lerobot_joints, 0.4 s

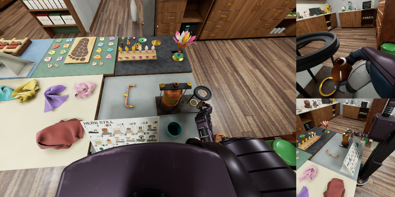R joints -19 19 12 93 -30 -38 125, 387 -422 114, 73 0 -68, 2 -100 2, 41, tips 12 10 104, 20 63 105, 5 64 105, -8 35 47, -18 35 42. Torso joints 836. Base. Camera 114 -7 779, 47 -3 -88, -7 -100 0
{"j1.pos": -18.6, "j2.pos": 19.4, "j3.pos": 11.6, "j4.pos": 93.0, "j5.pos": -29.6, "j6.pos": -38.4, "j7.pos": 125.3, "grip.pos": 51, "thumb_x.pos": 11.9, "thumb_y.pos": 10.2, "thumb_z.pos": 104.4, "index_x.pos": 19.6, "index_y.pos": 63.4, "index_z.pos": 105.4, "middle_x.pos": 4.7, "middle_y.pos": 64.4, "middle_z.pos": 105.2, "ring_x.pos": -8.0, "ring_y.pos": 35.5, "ring_z.pos": 46.9, "little_x.pos": -18.2, "little_y.pos": 35.0, "little_z.pos": 42.4, "t1.pos": 836.4, "forward.pos": 0.0, "left.pos": 0.0, "turn_left.pos": 0.0}

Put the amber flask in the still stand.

{"j1.pos": -3.5, "j2.pos": 16.2, "j3.pos": 10.2, "j4.pos": 72.7, "j5.pos": -38.3, "j6.pos": -31.9, "j7.pos": 128.6, "grip.pos": 32, "thumb_x.pos": 14.4, "thumb_y.pos": 34.5, "thumb_z.pos": 99.9, "index_x.pos": 19.1, "index_y.pos": 51.1, "index_z.pos": 102.3, "middle_x.pos": 5.4, "middle_y.pos": 52.6, "middle_z.pos": 101.9, "ring_x.pos": -8.2, "ring_y.pos": 34.7, "ring_z.pos": 47.5, "little_x.pos": -18.0, "little_y.pos": 35.1, "little_z.pos": 42.4, "t1.pos": 836.4, "forward.pos": 0.0, "left.pos": 0.0, "turn_left.pos": 0.0}
